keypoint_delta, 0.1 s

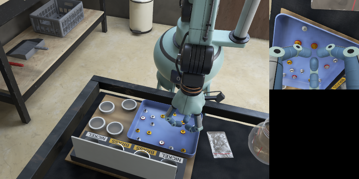R 155 623 538, 0 100 -1, -45 -1 -89, 12, tips 0 -14 132, 12 7 132, -12 7 133. Base. Camera 668, 0 66 75, 100 0 0

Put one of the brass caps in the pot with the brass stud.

R499505500502500504498500496t500501500i500500500m500500500 B500500500
